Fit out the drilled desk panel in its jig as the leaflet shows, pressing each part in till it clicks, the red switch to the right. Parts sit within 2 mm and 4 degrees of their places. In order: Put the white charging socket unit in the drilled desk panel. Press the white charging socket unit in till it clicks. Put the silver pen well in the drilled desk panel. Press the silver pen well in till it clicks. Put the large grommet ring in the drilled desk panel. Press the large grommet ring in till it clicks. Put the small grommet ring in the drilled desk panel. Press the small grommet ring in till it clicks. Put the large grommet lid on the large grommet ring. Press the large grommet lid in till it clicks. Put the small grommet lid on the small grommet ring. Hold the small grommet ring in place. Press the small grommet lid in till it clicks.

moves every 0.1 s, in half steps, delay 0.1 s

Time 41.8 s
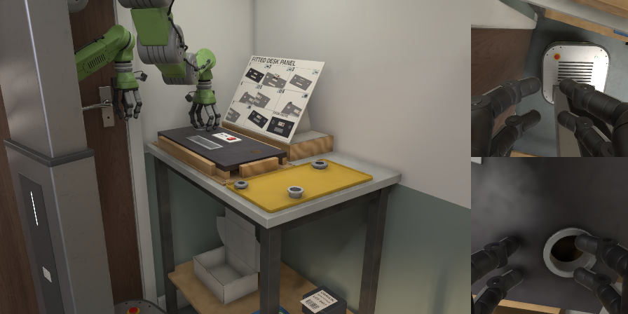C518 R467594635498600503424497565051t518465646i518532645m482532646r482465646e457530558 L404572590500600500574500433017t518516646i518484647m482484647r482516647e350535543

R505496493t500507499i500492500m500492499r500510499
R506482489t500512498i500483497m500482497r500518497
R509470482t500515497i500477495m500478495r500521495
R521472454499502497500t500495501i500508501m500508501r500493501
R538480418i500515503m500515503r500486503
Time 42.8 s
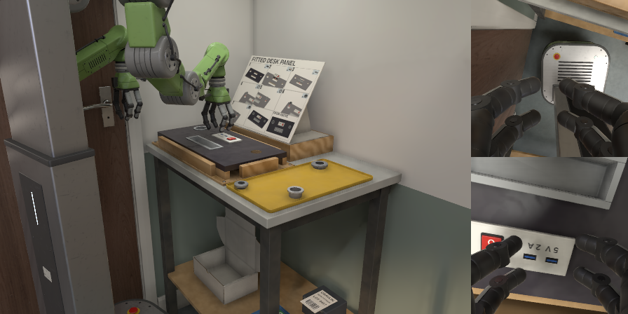C518 R485588600500600501429499570050t518467646i518533646m482532646r482468646e459542529 L405572591500600500574500433017t518516646i518484647m482484647r482516647e350535543

R561502380496508499500
R562500378496508499500
R562500378498508499500
R562500378498508499500
R564500378496508499500
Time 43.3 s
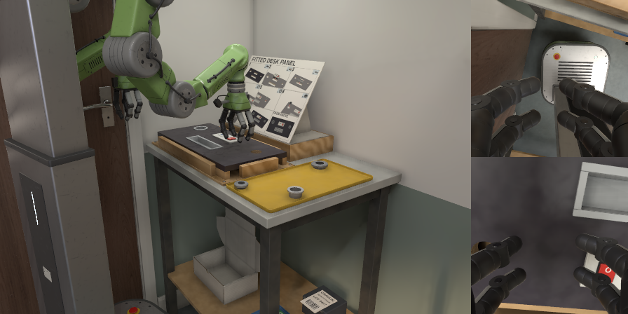C518 R502588567500600502434499575050t518467646i518533646m482532646r482467646e456545508 L405572591500600500574500433017t518516646i518484647m482484647r482516647e350535543

R564500378496508499500
R564502378498508499500e484490469
R564502378498508499500
R562500378496508499500
R562500378496508499500
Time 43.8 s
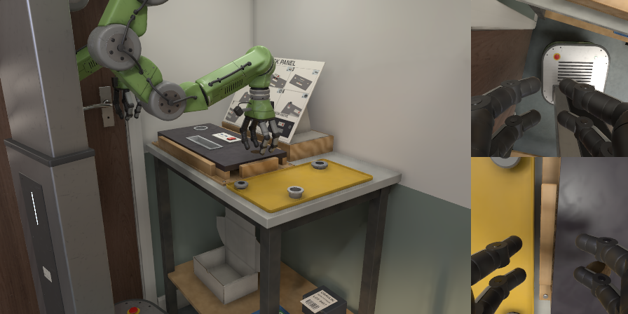C518 R517588538500600501439499580050t518467646i518533646m482532646r482467646e452543501 L405572591500600500574500433017t518516646i518484647m482484647r482516647e350535543

R564500378496508499500
R563502380498506499500
R562506384498506499500
R552518400
R538534425
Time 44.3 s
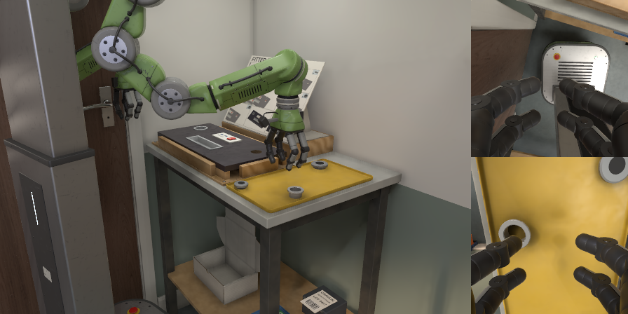C518 R534589506499600501445499583050t518467646i518533646m482532646r482467646e458542499 L405572591500600500574500433017t518516646i518484647m482484647r482516647e350535543

R524540453
R510534478
R502522494
hold
hold
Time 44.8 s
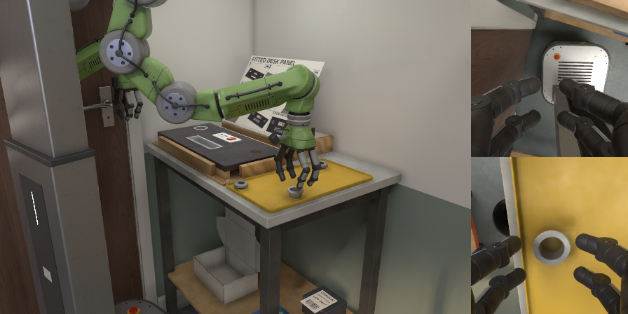C518 R538597498500600500445499583050t518467646i518533646m482532646r482467646e462545498 L405572591500600500574500433017t518516646i518484647m482484647r482516647e350535543

hold
hold
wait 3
R497500501
hold
hold
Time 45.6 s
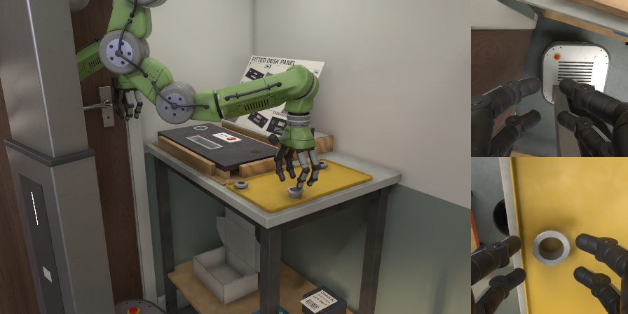C518 R538597498500600500444500583050t518467646i518533646m482532646r482467646e462545498 L405572591500600500574500433017t518516646i518484647m482484647r482516647e350535543

hold
R497516501t500504500i500495500m500495500r500505500
R497532503
R497530503t500504500i500495500m500495500r500505500
R499520502t500504500i500495500m500495500r500505500
R500512500t500504500i500495500m500495500r500505500
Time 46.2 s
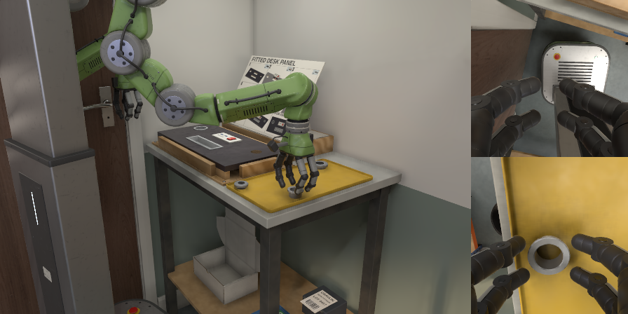C518 R538602498500600500445500583042t518471646i518528646m482528646r482472646e461546498 L405572591500600500574500433017t518516646i518484647m482484647r482516647e350535543

Rt500504500i500495500m500495500r500505500
Rt500504500i500495500m500495500r500505500
Rt500504500i500495500m500495500r500505500
Rt500504500i500501500m500499500r500499500
Rt500501500i500496499m500496499r500504499
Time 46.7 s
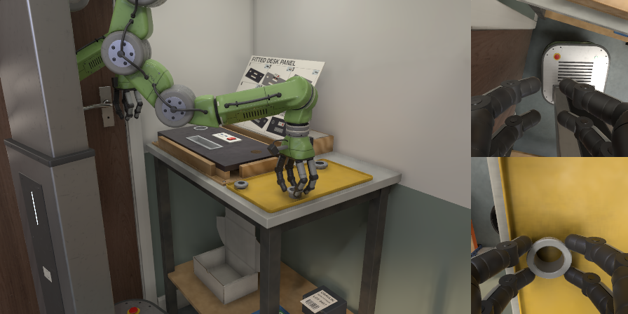C518 R538604498500600500445500583030t518477646i518522647m482522647r482477647e461547498 L405572591500600500574500433017t518516646i518484647m482484647r482516647e350535543

Rt500507498i500488496m500488496r500513496
Rt500512496i500480493m500480493r500521493
R498496499t500510497i500485495m500485495r500516495
R497482501
R496466505
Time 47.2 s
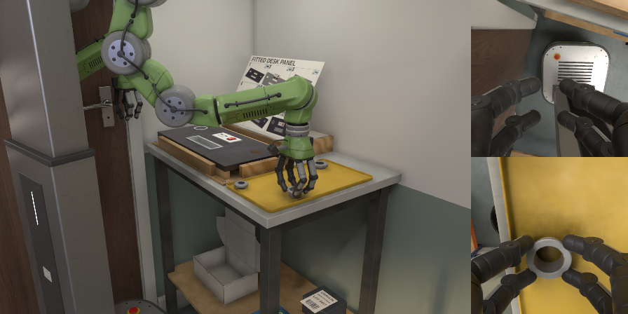C518 R538604498500600500445500583025t519479646i518520646m482519646r482479646e461547498 L405572591500600500574500433017t518516646i518484647m482484647r482516647e350535543

R492442523
R484424543t500509496i500485495m500486495r500516494
R471430573t500510496m500485494r500517493
R462450599t500511496i500482494m500483494r500519493
R456472614t499513495i500480492m500480492r500521492
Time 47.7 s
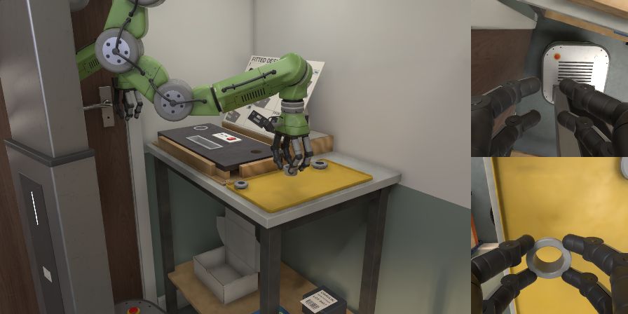C518 R534589508501600500445500583025t519479646i518520646m482519646r482479646e459543499 L405572591500600500574500433017t518516646i518484647m482484647r482516647e350535543

R454490620
R454498620
R455500618
R456502614
R459502606
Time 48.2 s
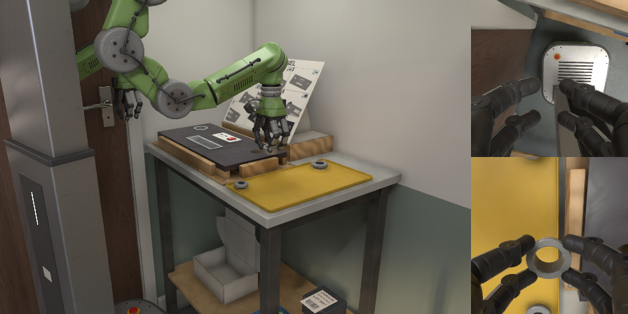C518 R521586542500600499445501583025t519479645i518520646m482519646r482480646e458543505 L405572591500600500574500433017t518516646i518484647m482484647r482516647e350535543

R463508589
R471516568
R483518541
R493516519
R496510505t499510497i501483494m501484494r501517494
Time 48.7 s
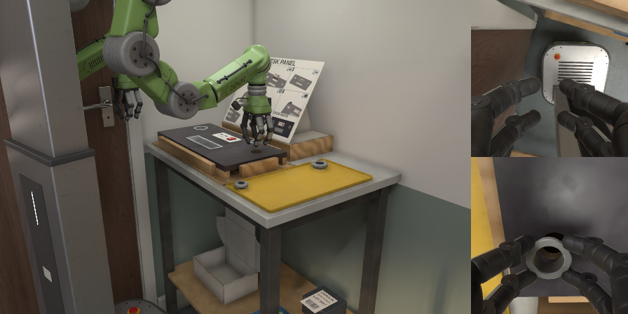C518 R515589560500600499445501583025t519479645i518520646m482519646r482480646e460545510 L405573591500600500574500433017t518516646i518484647m482484647r482516647e350535543

Rt499508498i501487496m501487496r501514496
Ri501487496m501487496
Ri501487496m501488496r501515495
R500500500i501487496m501487496r501515495
R500504500
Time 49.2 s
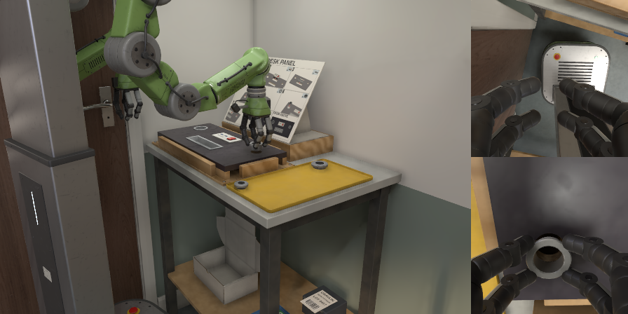C518 R514590561500600500444500583025t519479646i518520646m482519646r482479646e460546510 L405572591500600500574500433017t518516646i518484647m482484647r482516647e350535543

R500508500
R498510499
R498508499i501486495m501487495r501515495
R498508499
R499510497
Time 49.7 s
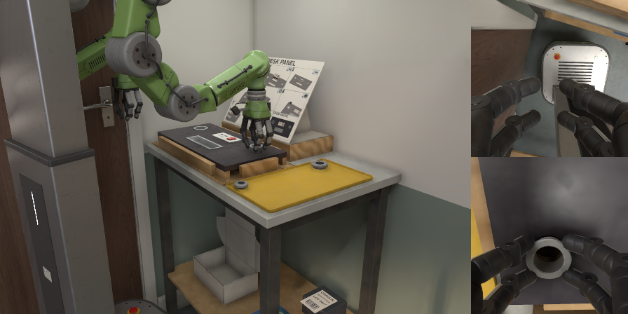C518 R514592561500600500444500583025t519479646i518520646m482519646r482479646e460547510 L405572591500600500574500433017t518516646i518484647m482484647r482516647e350535543

R499508497t499509497i501487496m501487496r501515495
R500504500i501487496m501487496r501515495
Ri501487496m501487496r501515495
Ri501486496m501487496r501515495
Ri501486496m501487496r501515495
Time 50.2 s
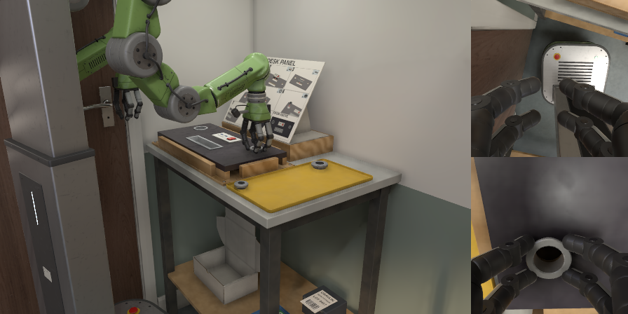C518 R515594561500600500445500583026t519479646i518520646m482519646r482479646e460547509 L405572591500600500574500433017t518516646i518484647m482484647r482516647e350535543

Rt500504499i501493498m501493498r501508498
Rt501500500i500500499m500499500r500500501
Rt500499500i500501500m500501500r500499500
Rt500499500i500501500m500501500r500499500
Rt499498500i500502500m500502500r500499499
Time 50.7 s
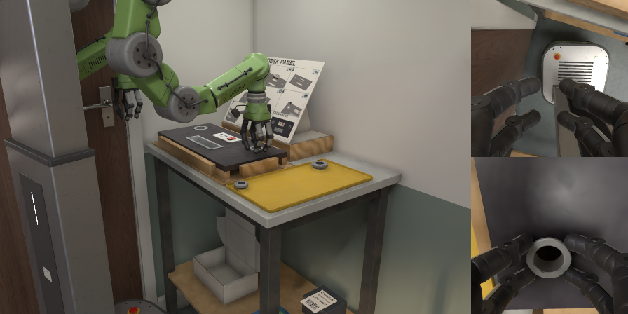C518 R514594561500600500445500583029t519477646i518522646m482521647r482477647e460547509 L405572591500600500574500433017t518516646i518484647m482484647r482516647e350535543

Rt499497500i500502500m500503500r500498500
Rt499495500i500505500m500507500r500495500
Rt500496500i500505500r500495500
Rt500498500i500503500m500504500r500497500
Rm500501500
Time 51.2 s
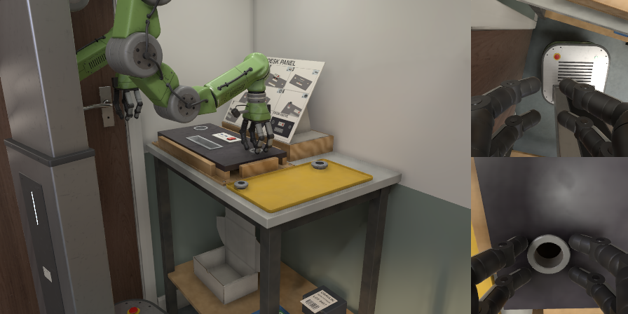C518 R514594561500600500445500583040t518472647i518528647m482528647r482472647e460547509 L405572591500600500574500433017t518516646i518484647m482484647r482516647e350535543

R499492497
R499480497
R507478486
R521490465
R525502462
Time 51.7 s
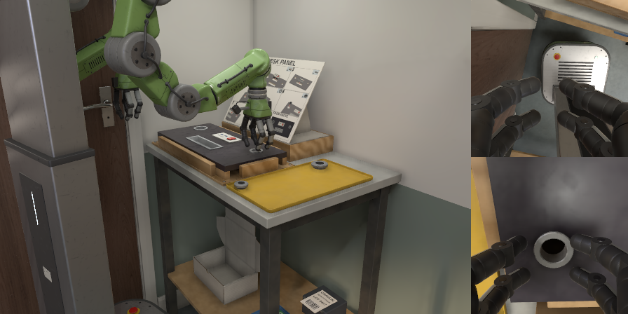C518 R517591557500600500444500583040t518472647i518528647m482528647r482472647e460546509 L405573591500600500574500433017t518516646i518484647m482484647r482516647e350535543

R514512480
R502520494
R498522499
R498522499
R499530497
